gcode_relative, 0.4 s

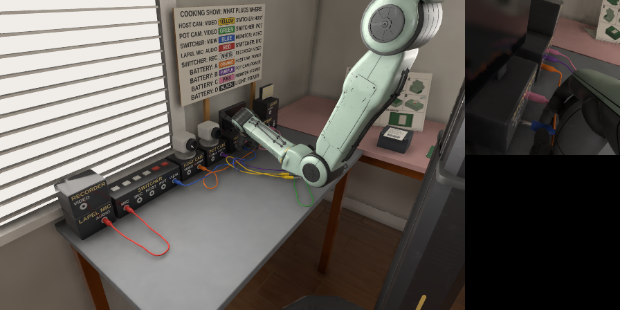R 588 -286 22, 36 -8 -93, -20 -98 1, 0, tips 22 41 128, 25 67 130, 8 54 76, -14 52 67. Base. Camera 24 727 635, 46 -75 -48, -85 -53 1

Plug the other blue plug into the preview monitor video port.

G91 G1 X9.1 Y-0.9 Z0.1 A-0.1 B-3.2 C-0.1 S0.0
M100 (index) 1.0 -0.8 -0.9
